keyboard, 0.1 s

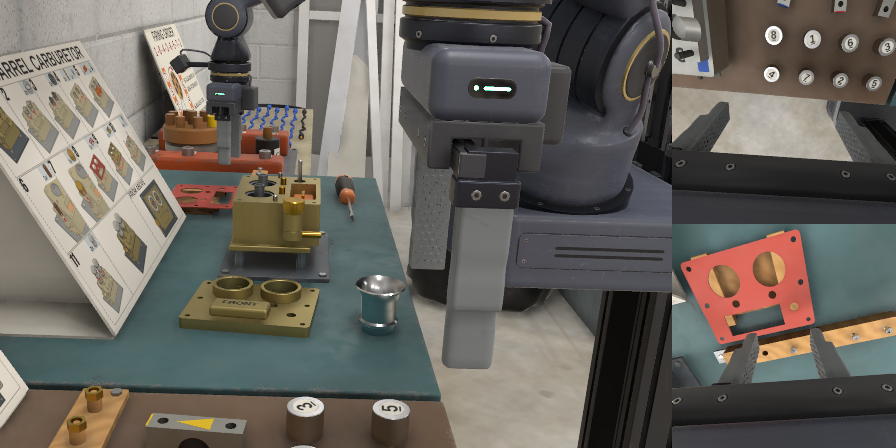R -167 266 1233, 0 100 -1, 13 1 99, 52. L 62 139 351, 0 100 0, -3 0 100, 110. Base. Camera 1128, 1 30 96, 100 -5 0

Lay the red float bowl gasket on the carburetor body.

R> a2 f3 w6 q3
